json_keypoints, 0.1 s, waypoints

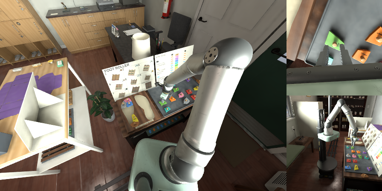R 468 68 61, 0 0 -100, 92 -38 0, 25. Base. Head 10 54. Camera 5 162 734, 58 10 -81, 17 -99 0
{"arm": {"points": [467.6, 67.7, 181.0, 447.2, 76.8, 61.0, 488.9, 59.6, 61.0]}, "base": [0.0, 0.0, 0.000], "head": [0.169, 0.943]}

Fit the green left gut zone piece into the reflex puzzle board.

{"arm": {"points": [467.8, 65.7, 160.9, 447.5, 74.8, 40.9, 489.2, 57.5, 41.0]}, "base": [-0.1, 0.2, 0.000], "head": [0.159, 0.943]}
